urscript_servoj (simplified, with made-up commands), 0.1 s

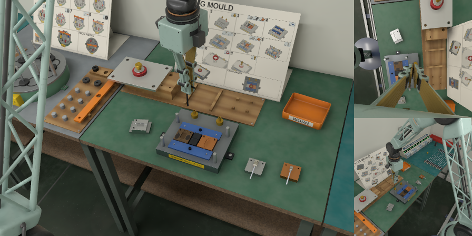R joints 6 26 114 1 40 96, 683 -62 951, -2 1 -100, 98 -22 -2, 3. Torso joints 34. Base. Camera -55 -458 1672, 60 36 -72, 44 -90 -9
servoj([0.1000, 0.4601, 1.9945, 0.0155, 0.7049, 1.6790])
rq_move(250)
set_torso([0.034])
set_base([0.000, 0.000, 0.0000])

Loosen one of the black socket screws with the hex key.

servoj([0.1328, 0.4380, 2.0277, -0.0015, 0.6947, 1.9657])
rq_move(255)
